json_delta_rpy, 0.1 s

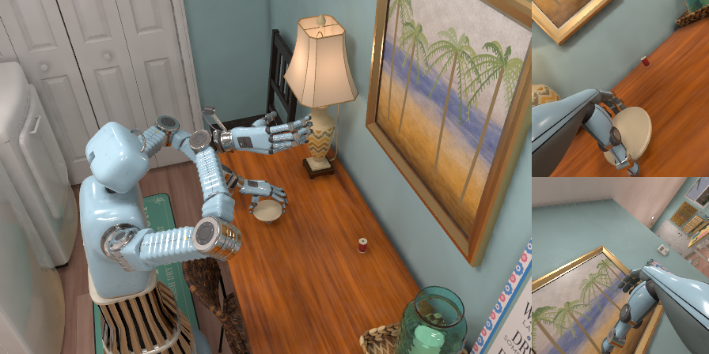R 574 -157 672, 89 46 2, 44 -86 26, 108, tips 16 23 126, 25 155 127, 7 155 127, -11 156 122, -28 156 103. L 575 136 66, 2 0 -100, -98 18 -2, 107, tips 17 -24 126, 36 -146 129, 13 -149 128, -11 -155 122, -28 -154 105. Camera 219 -1213 1431, 19 73 -65, 95 -30 -5

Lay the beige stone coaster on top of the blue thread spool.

{"left": {"grip": 0.86, "index": {"index_x": 0.2, "index_y": -1.1, "index_z": 0.0}}}
